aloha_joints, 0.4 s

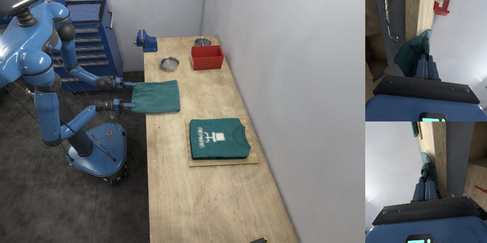R joints -43 -31 127 -73 -47 -17, 423 -106 926, 99 -2 -14, -14 0 -99, 6. L joints -42 -30 127 -71 -43 -19, 428 95 926, 99 -3 -14, 14 0 99, 5. Torso joints 627. Base. Camera 597 -1021 1991, 10 57 -81, 99 -14 3
[-0.732, -0.522, 2.208, -1.232, -0.747, -0.330, 0.05, -0.757, -0.533, 2.211, -1.276, -0.816, -0.289, 0.07, 0.627, 0.000, 0.000, 0.000]

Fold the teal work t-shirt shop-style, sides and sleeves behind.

[-0.751, -0.527, 2.146, -1.356, -0.740, -0.196, 0.00, -0.777, -0.537, 2.153, -1.379, -0.821, -0.165, 0.00, 0.627, 0.000, 0.000, 0.000]
